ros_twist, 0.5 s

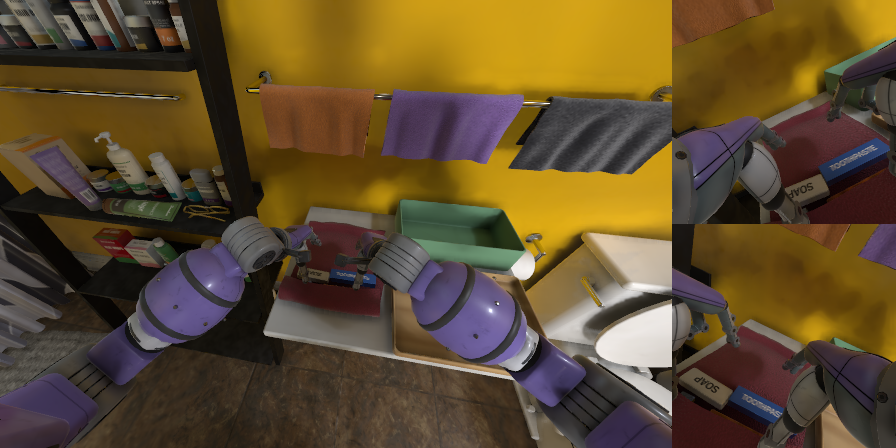R 501 8 76, 6 21 -98, 100 0 6, 96, tips 15 -9 124, 23 101 126, 7 103 125, -10 40 66. L 500 130 75, 6 -21 -98, -100 0 -6, 96, tips 15 9 124, 23 -99 126, 7 -103 125, -10 -40 66. Base. Head 9 45. Camera 174 13 533, 70 11 -70, 16 -99 0

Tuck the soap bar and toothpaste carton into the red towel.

right_twist: {linear: {x: -0.056, y: 0.008, z: -0.019}, angular: {x: 0.00, y: 0.01, z: 0.00}}
right_gripper: {position: 0.096}
right_thumb: {thumb_x: 0.000, thumb_y: 0.000, thumb_z: 0.000}
right_index: {index_x: 0.000, index_y: 0.000, index_z: 0.000}
right_middle: {middle_x: 0.000, middle_y: 0.000, middle_z: 0.000}
right_ring: {ring_x: 0.000, ring_y: 0.000, ring_z: 0.000}
left_twist: {linear: {x: -0.055, y: -0.007, z: -0.021}, angular: {x: 0.00, y: 0.03, z: 0.00}}
left_gripper: {position: 0.096}
left_thumb: {thumb_x: 0.000, thumb_y: 0.000, thumb_z: 0.000}
left_index: {index_x: 0.000, index_y: 0.000, index_z: 0.000}
left_middle: {middle_x: 0.000, middle_y: 0.000, middle_z: 0.000}
left_ring: {ring_x: 0.000, ring_y: 0.000, ring_z: 0.000}
cmd_vel: {linear: {x: 0.000, y: 0.000}, angular: {z: 0.000}}
head: {pan: 0.00, tilt: 0.00}
